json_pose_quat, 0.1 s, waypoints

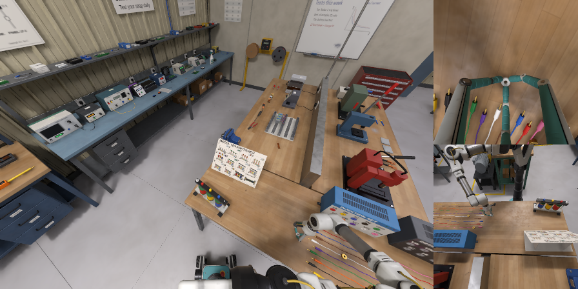R 270 -559 11, 0 0 -100, 76 -65 0, 17, tips 0 -15 199, 13 7 198, -13 8 198. Base. Camera 53 -15 1136, 69 -1 -73, -2 -100 -1
{"arm": {"position": [0.270, -0.559, 0.011], "rotation": [0.001, 0.909, 0.418, 0.000], "gripper": 0.017, "thumb": [0.000, -0.015, 0.199], "index": [0.013, 0.007, 0.198], "middle": [-0.013, 0.008, 0.198]}, "base": [0.000, 0.000, 0.000]}

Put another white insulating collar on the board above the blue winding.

{"arm": {"position": [0.271, -0.554, 0.021], "rotation": [-0.001, 0.907, 0.422, 0.002], "gripper": 0.002, "thumb": [0.000, -0.010, 0.197], "index": [0.006, 0.003, 0.196], "middle": [-0.006, 0.004, 0.196]}}
